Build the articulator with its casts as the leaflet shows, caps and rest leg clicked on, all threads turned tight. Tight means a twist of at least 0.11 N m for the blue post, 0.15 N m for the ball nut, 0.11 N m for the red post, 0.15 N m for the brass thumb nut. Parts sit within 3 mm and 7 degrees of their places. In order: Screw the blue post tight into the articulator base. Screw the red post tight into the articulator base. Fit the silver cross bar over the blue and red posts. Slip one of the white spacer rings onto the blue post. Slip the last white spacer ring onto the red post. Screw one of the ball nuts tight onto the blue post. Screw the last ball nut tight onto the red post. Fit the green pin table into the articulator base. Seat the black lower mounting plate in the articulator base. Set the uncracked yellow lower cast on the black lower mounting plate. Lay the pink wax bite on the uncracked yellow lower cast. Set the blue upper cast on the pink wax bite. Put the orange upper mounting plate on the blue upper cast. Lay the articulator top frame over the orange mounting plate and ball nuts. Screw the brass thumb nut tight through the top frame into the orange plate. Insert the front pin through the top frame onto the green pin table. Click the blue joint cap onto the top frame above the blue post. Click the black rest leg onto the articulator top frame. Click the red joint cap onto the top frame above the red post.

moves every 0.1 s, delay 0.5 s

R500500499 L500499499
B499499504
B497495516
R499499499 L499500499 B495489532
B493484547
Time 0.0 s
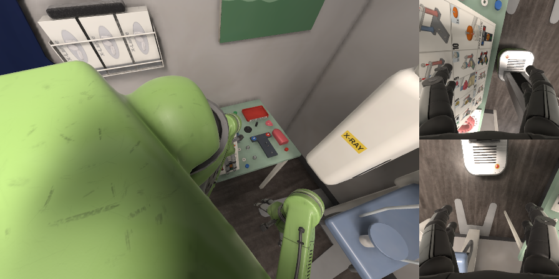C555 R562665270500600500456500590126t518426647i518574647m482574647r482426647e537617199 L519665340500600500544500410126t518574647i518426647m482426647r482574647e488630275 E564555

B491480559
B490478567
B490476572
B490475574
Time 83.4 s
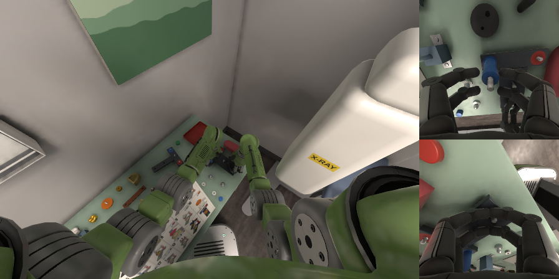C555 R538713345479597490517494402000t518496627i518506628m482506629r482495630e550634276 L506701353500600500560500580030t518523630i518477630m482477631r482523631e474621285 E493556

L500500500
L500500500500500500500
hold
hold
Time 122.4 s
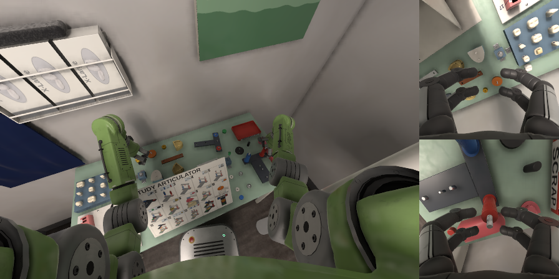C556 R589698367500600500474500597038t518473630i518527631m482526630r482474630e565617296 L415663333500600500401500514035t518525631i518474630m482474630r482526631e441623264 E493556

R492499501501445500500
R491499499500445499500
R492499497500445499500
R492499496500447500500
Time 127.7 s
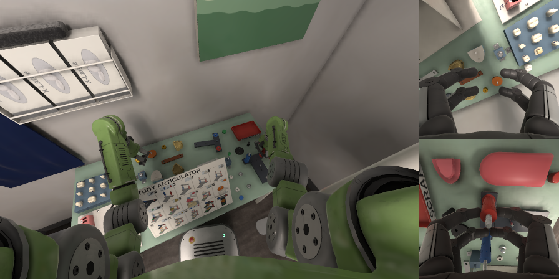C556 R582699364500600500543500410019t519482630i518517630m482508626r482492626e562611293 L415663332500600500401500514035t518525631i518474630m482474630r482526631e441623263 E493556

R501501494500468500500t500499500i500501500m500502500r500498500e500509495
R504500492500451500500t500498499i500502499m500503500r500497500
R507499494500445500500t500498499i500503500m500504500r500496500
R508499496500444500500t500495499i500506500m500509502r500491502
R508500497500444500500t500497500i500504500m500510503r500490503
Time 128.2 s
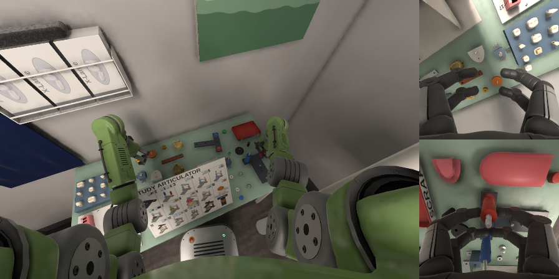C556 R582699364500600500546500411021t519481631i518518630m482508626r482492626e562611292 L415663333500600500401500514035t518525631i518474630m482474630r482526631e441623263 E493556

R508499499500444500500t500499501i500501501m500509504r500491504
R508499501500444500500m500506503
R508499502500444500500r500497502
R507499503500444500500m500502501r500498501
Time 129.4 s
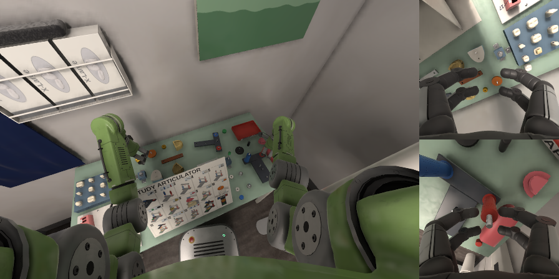C556 R589699364500600500535500594030t519477631i518523631m482522630r482478630e565616294 L415662333500600500401500514035t518525631i518474630m482474630r482526631e441623264 E493556

R494499505500444500500
R493500503501444500500
R492499502501444500500
R491500499500445500500
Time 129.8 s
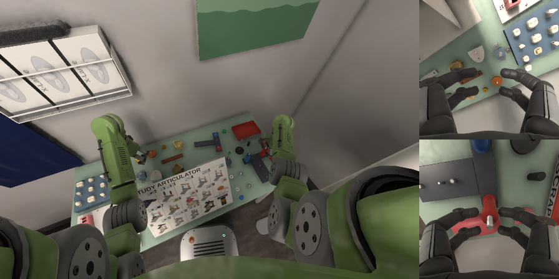C556 R589699368500600500456500590030t519477631i518523631m482522630r482478630e565616297 L415662333500600500401500514035t518525631i518474630m482474630r482526631e441623264 E493556

R491498499500444500500
R491499496500444500500
R493499496501453500500
R496500497500474500500
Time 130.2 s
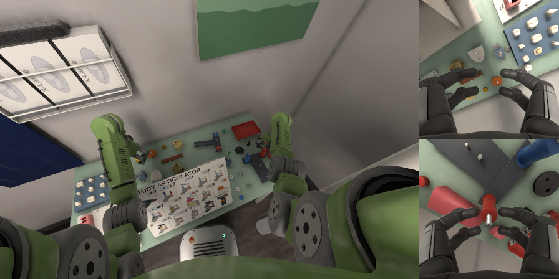C556 R587699370500600500405500530030t519477631i518523631m482522630r482478630e564618297 L415662333500600500401500514035t518525631i518474630m482474630r482526631e441623263 E493556

R499499499500491500500
R500499499
hold
R500499499500502500500t500505500i500495500m500496500r500504500
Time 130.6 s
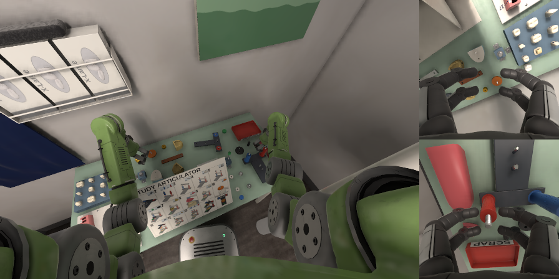C556 R583698369500600500412500453030t519477631i518523631m482522630r482478630e563620296 L415662333500600500401500514035t518525631i518474630m482474630r482526631e441623264 E493556

R500499500500503500500t500506500m500495500r500505500
R500499500500504500500i500495500
R500499499500504500500t500498499i500495499m500495500r500505500
R500499499500504500500t500500498i500497498m500499499r500501499
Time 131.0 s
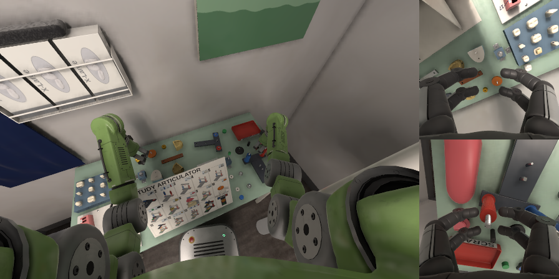C556 R583698369500600500420500440030t519477631i518523631m482522630r482478630e562620296 L415662333500600500401500514035t518525631i518474630m482474630r482526631e441623264 E493556

R500499499500504500500t500504497i500493496m500495497r500505497
R502499500501512499500t500508497i500490495m500491495r500509495
R504499501501530499500t500508496i500489494m500490495r500509495
R507499501500547500500t500509497i500487494m500492497r500508497
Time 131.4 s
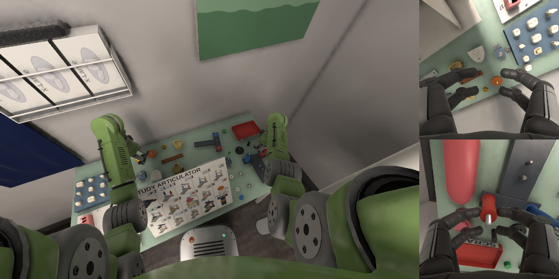C556 R583698369500600500417500444022t519481631i518519631m482518630r482482630e563620296 L415662333500600500401500514035t518525631i518474630m482474630r482526631e441623264 E493556

R508499500500554501500t500510496i500486494m500495499r500505499
R508499499500555500500
R508499497500554500500t500509496
R507499495500555500500
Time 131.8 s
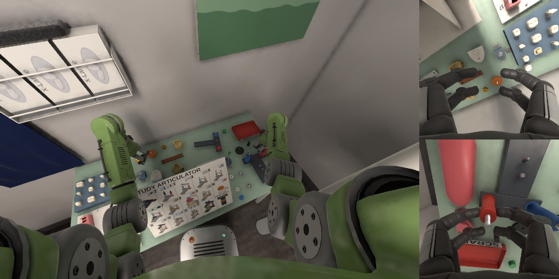C556 R583699370500600501410501456020t519481630i518517630m482511627r482489627e563619296 L415662333500600500401500514035t518525631i518474630m482474630r482526631e441623264 E493556

R506499493500555500500t500507497i500488495m500500501r500500501
R505500492500555500500t500505498i500490496m500503502r500498502
R504500491500555500500t500504498i500492497m500504502r500496502
R502500490500555500500t500503499i500494498m500505502r500495502
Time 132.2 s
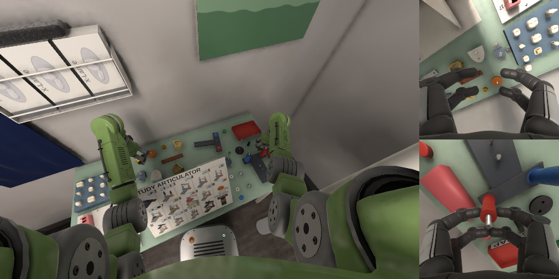C556 R587699370500600500405500531019t519482630i518517631m482506626r482493626e565616298 L415662333500600500401500514035t518525631i518474630m482474630r482526631e441623264 E493556

R501500490500555500500t500502499
R499500490500554500500t500503499
R497500490500554500500t500505498i500491496m500498499r500502499
R496500491500555500500t500507496i500487493m500494497r500506497
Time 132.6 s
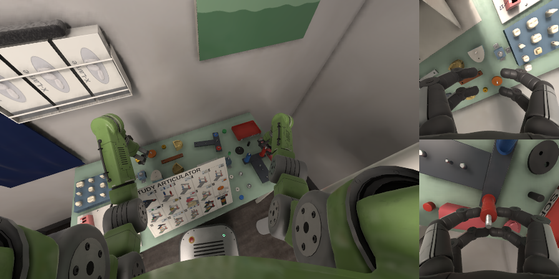C556 R589698368500600500455500590019t519482631i518517631m482508627r482492627e565615296 L415662333500600500401500514035t518525631i518474630m482474630r482526631e441623264 E493556

R495500492500555500500t500509496i500485492m500492496r500508496
R493500493500555500500t500508496
R492499494500555500500i500486493m500498499r500502499
R491499495500554500500t500506497i500488494m500501500r500499500
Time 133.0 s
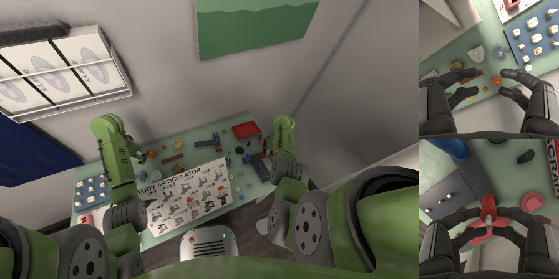C556 R589698364500600500532500595020t519482631i518518631m482512629r482488629e565614293 L415662333500600500401500514035t518525631i518474630m482474630r482526631e441623264 E493556

R491499497500554500500t500505498i500490495m500502501r500498501
R491500499500555500500t500503499i500491497m500504502r500496502
R491500500500555500500i500493497m500504502r500496502
R491499502501555500500t500503499r500496502
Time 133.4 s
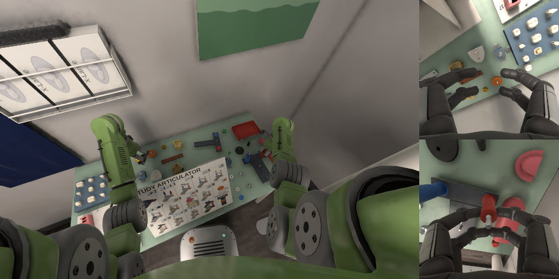C556 R587699362500600500590500543019t519482631i518518631m482506626r482494626e563612291 L415662333500600500401500514035t518525631i518474630m482474630r482526631e441623264 E493556

R492500504501555500500t500504498i500492496m500501500r500499500
R494500504500546500500t500506497i500489495m500497498r500503498
R496500502500526500500t500508496i500486493m500494497r500507497
Rt499509496i500485493m500494497r500507497
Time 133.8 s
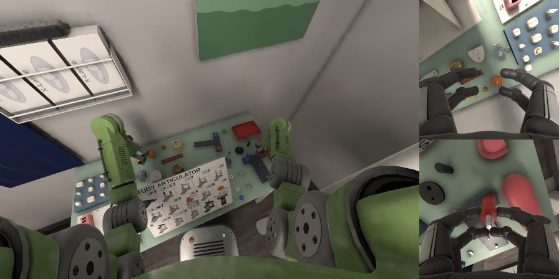C556 R584699362500600500594500466020t519482631i518517631m482509628r482491628e562610292 L415662333500600500401500514035t518525631i518474630m482474630r482526631e441623264 E493556

hold
Rt500508496i500487493m500498499r500501499
R499499499500500500500t500507497i500488494m500499500
hold
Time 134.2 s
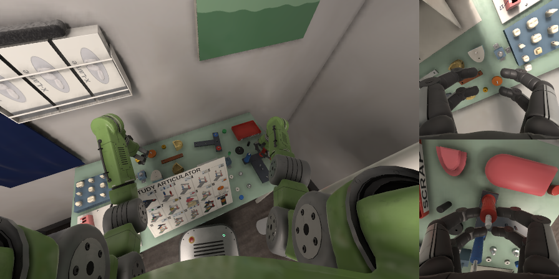C556 R581699364500600500550500413019t519482631i518517631m482510627r482490627e562607294 L415662333500600500401500514035t518525631i518474630m482474630r482526631e441623264 E493556

hold
hold
R499500498500497500500t500505498i500491496
R499501498500492500500t500502499i500497499m500499500r500501500e499507498
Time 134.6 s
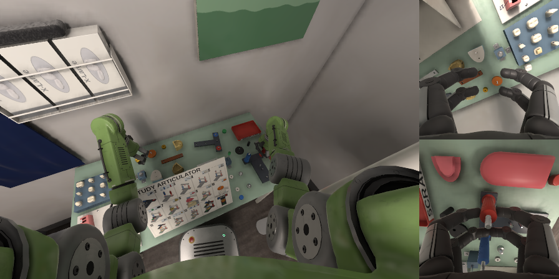C556 R581699364500600500547500412019t518482631i518517631m482507626r482494626e562607294 L415662333500600500401500514035t518525631i518474630m482474630r482526631e441623264 E493556

R500501496500475500500t500499500i500501500m500501500r500499500
R503501493500456500500t500498500i500501500m500502500r500498500
R506500494500446501500t500498500i500502500m500503500r500498500
R507500496500444501500t500498500i500502500m500503500r500497500
R508499498501444500500t500495499i500506499m500509501r500491501
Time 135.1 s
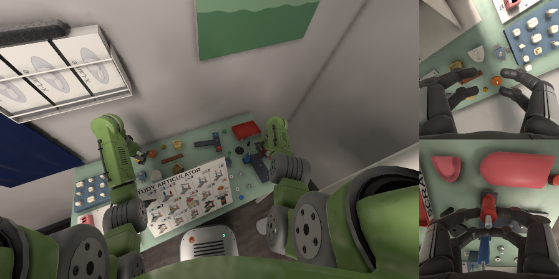C556 R582699364500600500548500412019t518481631i518517631m482507626r482493626e562608294 L415662333500600500401500514035t518525631i518474630m482474630r482526631e441623264 E493556

R508499499500444500500t500497500i500506500m500511503r500489503
R508499500500445500500t500499500i500504500m500510503r500490503
R508498502500445500500i500499500m500507502r500493502
R507499502500445500500r500496502
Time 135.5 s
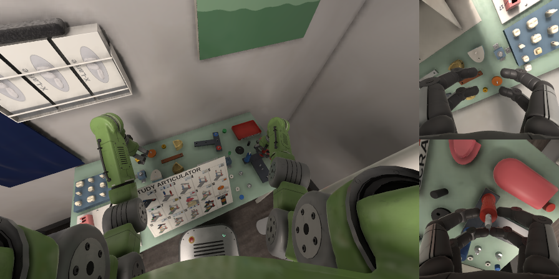C556 R583699362500600500590500457024t518479631i518520631m482509627r482491626e563610292 L415661333500600500401500514035t518525631i518474630m482474630r482526631e441622264 E493556

R506499504501445500500m500502501
R505500505501444500500t500501500
R504499507500445500500r500499500
R502498508500445499500
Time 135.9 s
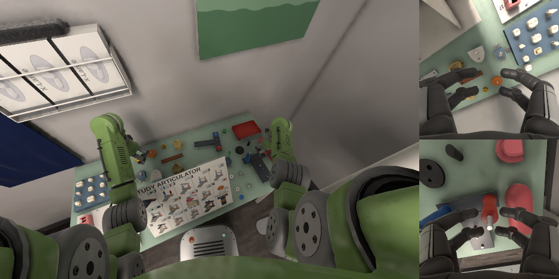C556 R587699362500600500594500535033t518476631i518525631m482520629r482481629e564612292 L415661333500600500401500514035t518525631i518474630m482474630r482526631e441622264 E493556

R500499508500445500500
R498499507500444500500
R497499506500445500500
R495499505501445500500
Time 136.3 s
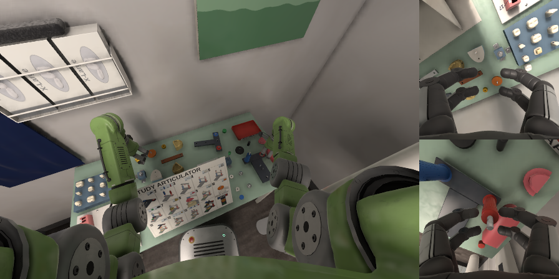C556 R589699364500600500540500592030t518477631i518523631m482523630r482478631e565613294 L415661333500600500401500514035t518525631i518474630m482474630r482526631e441622264 E493556

R494499505501445500500
R493499504500445500500
R493499502500445500500
R492499501500445500500
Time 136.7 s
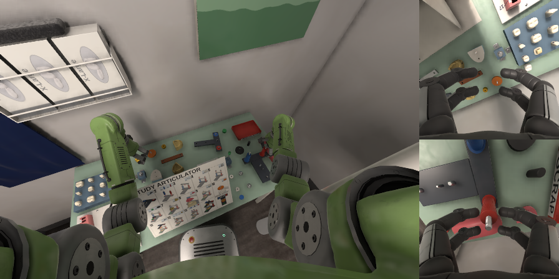C556 R589698367500600500462500593029t518477631i518523631m482523630r482477630e565614297 L415661333500600500401500514035t518525631i518474630m482474630r482526631e441622264 E493556

R491499499500445500500
R491499498500445500500
R492499496501448500500
R495499497501467500500
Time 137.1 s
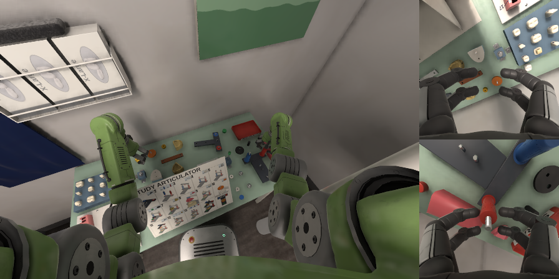C556 R587698370500600500407500538029t518477631i518523631m482523630r482477630e565615298 L415661333500600500401500514035t518525631i518474630m482474630r482526631e441622264 E493556

R498500498500487500500
R500499499
hold
Rt500503500i500497500m500497500r500503500
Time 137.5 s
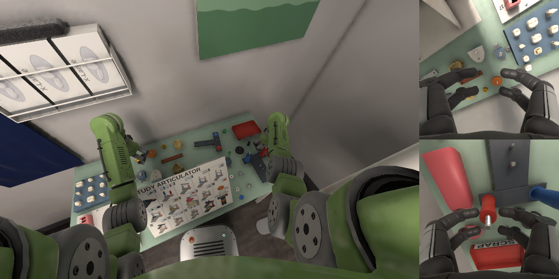C556 R583698370500600500408500460029t518477631i518523631m482523630r482477630e563618297 L415661333500600500401500514035t518525631i518474630m482474630r482526631e441622264 E493556

R500499499500502500500t500505500i500495500m500495500r500505500
R500499499500504500500i500495500
R501499499500504500500t500499500i500495500m500495500r500505500
R500500499500504500500i500499500m500499500r500501500
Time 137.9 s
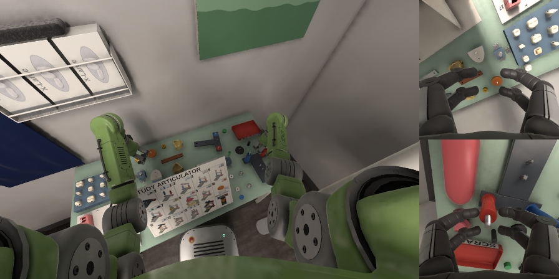C556 R582698369500600500418500442029t518477631i518523631m482523630r482477630e563618297 L415661333500600500401500514035t518525631i518474630m482474630r482526631e441622264 E493556

R500500499500504500500t500502498i500495498m500496498r500504498
R501499499501508500500t500506497i500491495m500492496r500508496
R504499500500525500500t500508496i500488493m500489494r500511494
R507499501500543500500i500489494m500492496r500508496
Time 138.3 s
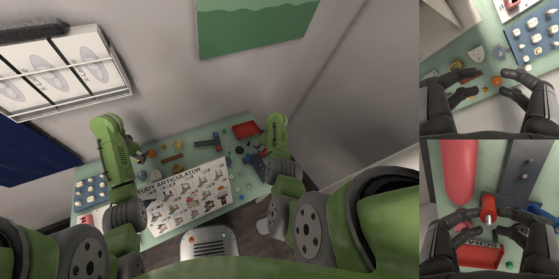C556 R583698370500600500416500446022t518480631i518519631m482518630r482482630e563618297 L415661333500600500401500514035t518525631i518474630m482474630r482526631e441622264 E493556

R508499500500552500500t500510496i500487494m500494498r500506498
R508498499500554500500
R508498497500555500500
R508499495500555500500i500486494
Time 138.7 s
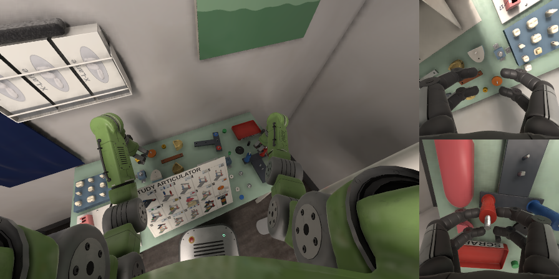C556 R583699370500600500408500462020t518481630i518517630m482510627r482490627e563617297 L415661333500600500401500514035t518525631i518474630m482474630r482526631e441622264 E493556

R507499493500555500500
R505499492500555500500t501507497i500488495m500499500r500501500
R504499491500555500500t501506497i500489495m500501501r500499501
R502499491500555500500t500504498i500491497m500503502r500497502
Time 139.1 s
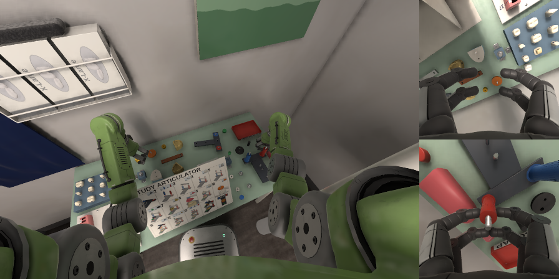C556 R587699370500600500407500537019t518482630i518517630m482506626r482493626e565615298 L415661333500600500401500514035t518525631i518474630m482474630r482526631e441622264 E493556

R501500490500555500500t500503498i500493497m500504502r500496502
R499499490500555500500t500503499i500494498m500504502r500496502
R497500490500555500500t500503499
R496500491500554500500t500504498i500491496m500499500r500501500
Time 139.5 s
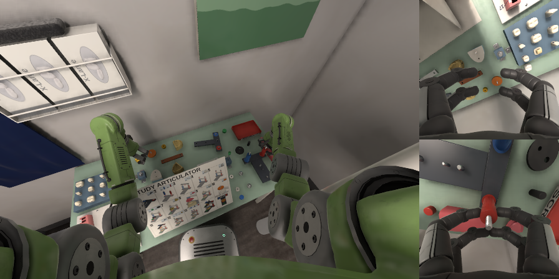C556 R589698367500600500461500592019t519482631i518518631m482507626r482493626e566613297 L415661333500600500401500514035t518525631i518474630m482474630r482526631e441622263 E493556

R494500491500554500500t500507496i500488494m500496497r500504497
R493500492500555500500t500508496i500486493m500494496r500507496e496503494
R492499494500555500500m500495497r500505497e496506494
R491499495500554500500e496503497
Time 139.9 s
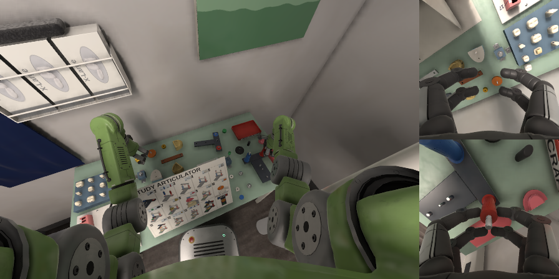C556 R589698364500600501539499592020t518482631i518518631m482511629r482489629e565612294 L415661333500600500401500514035t518525631i518474630m482474630r482526631e441622264 E493556

R491499497500555500500t500507497i500487494m500499500r500501500e497498500
R491499499500555500500t500506497i500488495m500500501r500500501e497500500
R491499501500555500500t500505497i500490495m500501501r500498501e497501501
R491500502500554500500t500504498i500491497m500503502r500497502e498499504
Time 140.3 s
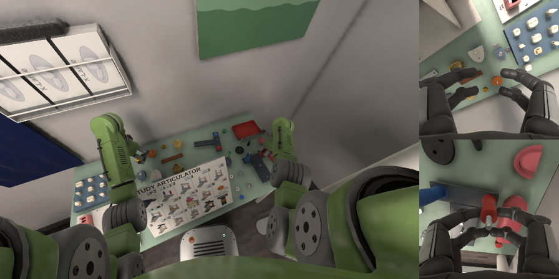C556 R587698362500600500593500537019t518482630i518518631m482507626r482493626e563612291 L415660333500600500401500514035t518525631i518474630m482474630r482526631e441622264 E493556

R492500504500554500500t500503499i500493498m500504502r500496502e498498505
R494499504501551500500i500494498e499500505
R496499503501533500500e499501503
R498500500500513500500t500505498i500491496m500499499r500501499e500500502
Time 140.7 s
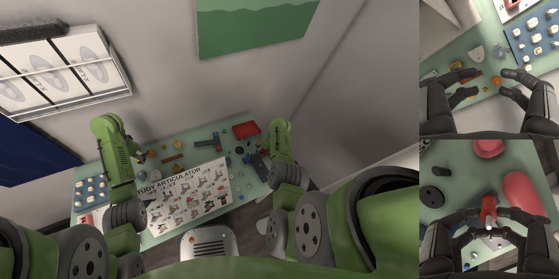C556 R584698362500600500591500459020t518482631i518518631m482507627r482493627e562612291 L415661333500600500401500514035t518525631i518474630m482474630r482526631e441622264 E493556

Rt500507496i500488494m500496497r500504497
Rt500508496i500487494m500495497r500505497
Rt500506497i500490495m500497498r500503498
R499499499500498500500t500502499i500497499m500501501r500499501
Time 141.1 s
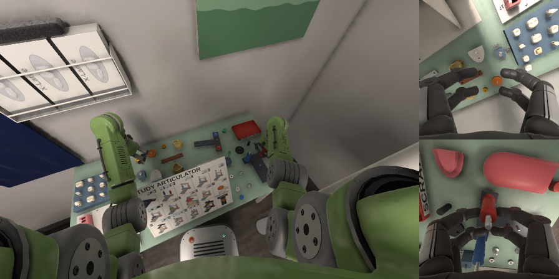C556 R581698364500600500547500412020t518481631i518518631m482511629r482489629e561612292 L415661333500600500401500514035t518525631i518474630m482474630r482526631e441622264 E493556

R500499498500493500500t500499500i500501500m500504502r500496502
R502499496500475500500t500498500i500502500m500504502r500496502
R504500494500456500500t500498500i500502500m500504501r500496501
R506499494500446500500t500498500i500502500m500504501r500496501
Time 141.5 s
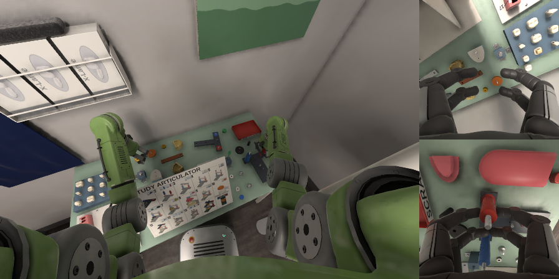C556 R581698364500600500545500411019t518481631i518517631m482507626r482493626e561612292 L415661333500600500401500514035t518525631i518474630m482474630r482526631e441622264 E493556

R507499495500444500500t500495500i500505500m500509501r500492501
R508499497501444500500t500497500m500509502r500491502
R509499498500444500500t500499500m500508502r500492502
R509499500500444500500i500500499
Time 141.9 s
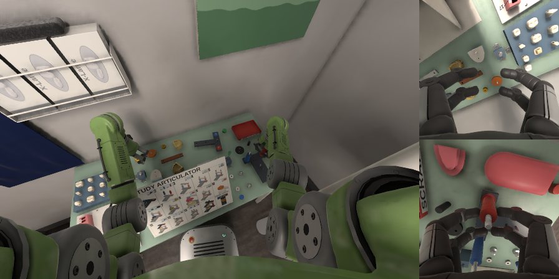C556 R582698362500600500572500431024t518479631i518519631m482511628r482489628e562613291 L415661333500600500401500514035t518525631i518474630m482474630r482526631e441622264 E493556

R508499502500444500500t500501500
R507499504500444500500t500501500i500499500
R506499504500444500500m500501500r500499500
R505499506500444500500
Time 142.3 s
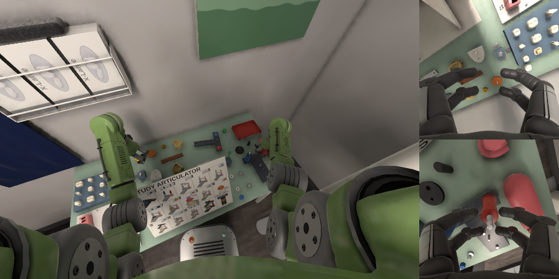C556 R585698361500600500600500505032t518476631i518524631m482520630r482480630e562615290 L415661333500600500401500514035t518525631i518474630m482474630r482526631e441622264 E493556

R504499506500444500500
R502499507500444500500
R500499508501444500500
R498499508501444500500
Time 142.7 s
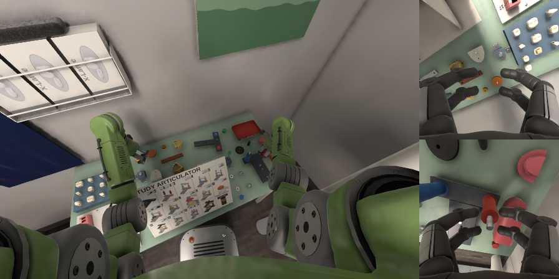C556 R588698363500600500565500576030t518477631i518523631m482522630r482478630e564616292 L415661333500600500401500514035t518525631i518474630m482474630r482526631e441622264 E493556

R496499507500445500500
R495499506500444500500
R494498505500444500500
R493499503500444500500
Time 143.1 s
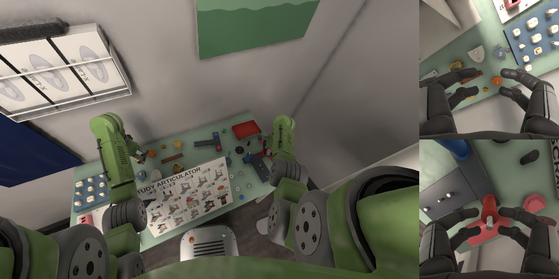C556 R590698366500600500490500599030t518477631i518523631m482523630r482477631e565617295 L415661333500600500401500514035t518525631i518474630m482474630r482526631e441622264 E493556

R492499502501444500500
R491499500501444500500
R491499498500444499500
R492499497500444499500
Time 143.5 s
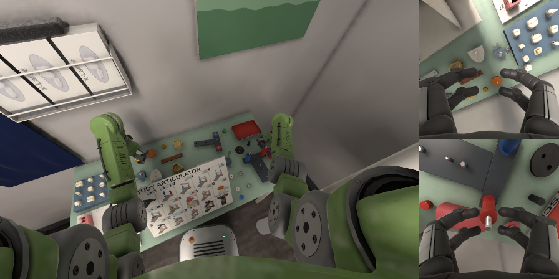C556 R588698369500600500421500561030t518477631i518523631m482523630r482477631e565617298 L415661333500600500401500514035t518525631i518474630m482474630r482526631e441622264 E493556

R493499497500448500500
R495499497500467500500e498507498 Le500499501
R498499498500487500500
hold
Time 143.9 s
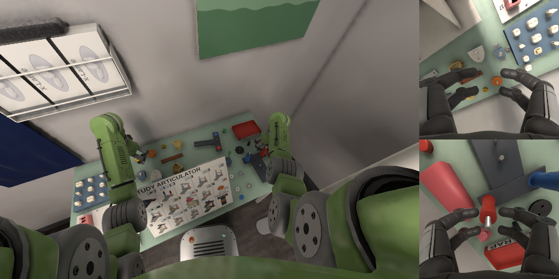C556 R584698370500600500401500485030t518477631i518523631m482523630r482477631e563619297 L415661333500600500401500514035t518525631i518474630m482474630r482526631e441622264 E493556

hold
hold
hold
R500498499
